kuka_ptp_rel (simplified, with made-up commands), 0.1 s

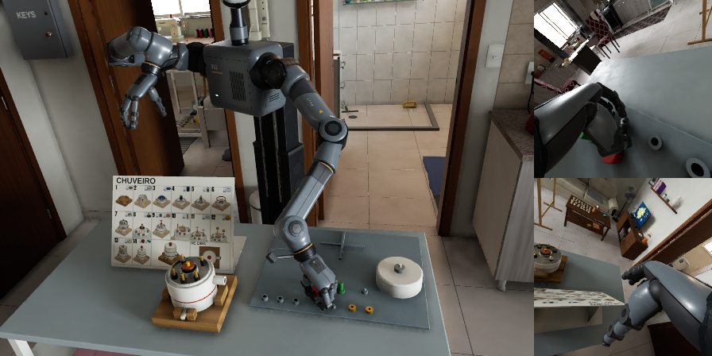R joints 93 48 -59 104 -111 94 -108, 505 24 1291, 0 0 -100, 100 0 0, 96, tips 17 -13 122, 29 106 123, 6 107 125, -18 107 121. L joints 10 59 -34 69 25 -64 106, 471 640 854, 0 0 -100, -7 -100 0, 4, tips 17 -30 107, 25 -57 109, 6 -44 71, -13 -40 63. Torso joints 805. Camera 1138 1142 1717, -63 -61 -48, -66 74 -8

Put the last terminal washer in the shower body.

L: GRIP(0.4)
